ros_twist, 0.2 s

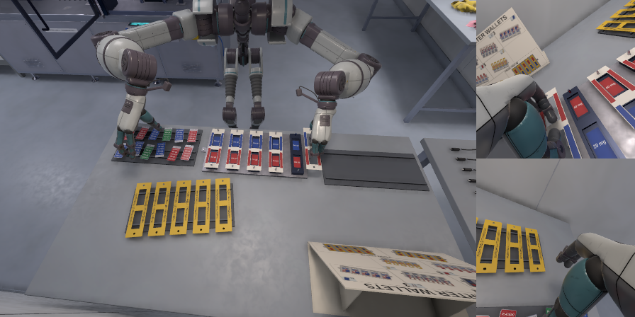R 851 -348 160, 0 0 -100, 87 -50 0, 119, tips 21 -14 152, 30 130 154, 6 130 155. L 818 279 58, 3 2 -100, -100 7 -3, 3, tips 24 -40 133, 27 -72 136, 9 -54 87. Base. Camera 1346 13 761, -57 -3 -82, -2 100 -3

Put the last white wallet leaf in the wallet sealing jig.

right_twist: {linear: {x: 0.000, y: 0.000, z: 0.000}, angular: {x: 0.00, y: 0.00, z: 0.00}}
right_gripper: {position: 0.119}
right_thumb: {thumb_x: 0.000, thumb_y: 0.000, thumb_z: 0.000}
right_index: {index_x: 0.000, index_y: 0.000, index_z: 0.000}
right_middle: {middle_x: 0.000, middle_y: 0.000, middle_z: 0.000}
left_twist: {linear: {x: -0.006, y: -0.013, z: -0.010}, angular: {x: 0.00, y: 0.00, z: 0.00}}
left_gripper: {position: 0.000}
left_thumb: {thumb_x: 0.000, thumb_y: 0.000, thumb_z: 0.000}
left_index: {index_x: 0.000, index_y: 0.000, index_z: 0.000}
left_middle: {middle_x: 0.000, middle_y: 0.000, middle_z: 0.000}
cmd_vel: {linear: {x: 0.000, y: 0.000}, angular: {z: 0.00}}
